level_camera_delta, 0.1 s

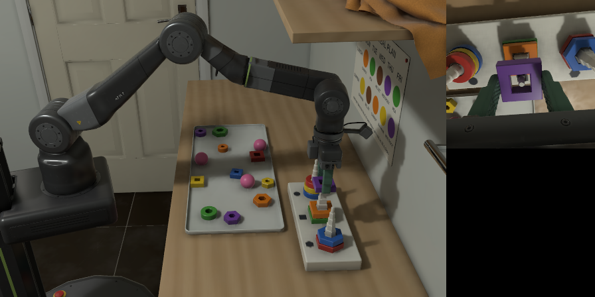R 233 678 999, 0 100 0, 1 0 -100, 49. Base. Camera 1619, -1 50 87, 100 3 0

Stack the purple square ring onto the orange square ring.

R499535500500500500487
